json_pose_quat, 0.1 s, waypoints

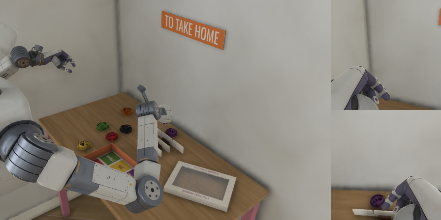R 659 -24 200, 19 63 -75, 97 -25 3, 15, tips 15 25 124, 16 65 125, 6 44 74, -10 40 66, -22 39 59. L 494 389 347, 61 -39 -69, -77 -51 -39, 15, tips 15 -23 124, 15 -63 125, 6 -43 74, -10 -40 66, -21 -39 60. Base. Camera -101 -854 905, 60 61 -51, 73 -69 3
{"right": {"position": [0.659, -0.024, 0.200], "rotation": [0.204, -0.738, -0.575, -0.287], "gripper": 0.015, "thumb": [0.015, 0.025, 0.124], "index": [0.016, 0.065, 0.125], "middle": [0.006, 0.044, 0.074], "ring": [-0.010, 0.040, 0.066], "little": [-0.022, 0.039, 0.059]}, "left": {"position": [0.494, 0.389, 0.347], "rotation": [0.000, 0.777, -0.494, 0.391], "gripper": 0.015, "thumb": [0.015, -0.023, 0.124], "index": [0.015, -0.063, 0.125], "middle": [0.006, -0.043, 0.074], "ring": [-0.010, -0.040, 0.066], "little": [-0.021, -0.039, 0.060]}, "base": [0.000, 0.000, 0.000]}

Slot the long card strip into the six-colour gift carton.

{"right": {"position": [0.713, -0.027, 0.142], "rotation": [0.182, -0.741, -0.598, -0.245], "gripper": 0.000, "thumb": [0.016, 0.033, 0.122], "index": [0.016, 0.058, 0.124], "middle": [0.006, 0.044, 0.073]}, "left": {"position": [0.503, 0.354, 0.307], "rotation": [0.021, 0.712, -0.598, 0.366], "gripper": 0.011, "thumb": [0.015, -0.027, 0.125], "index": [0.015, -0.065, 0.126], "middle": [0.006, -0.044, 0.075], "ring": [-0.010, -0.041, 0.066]}, "base": [0.000, 0.001, 0.001]}
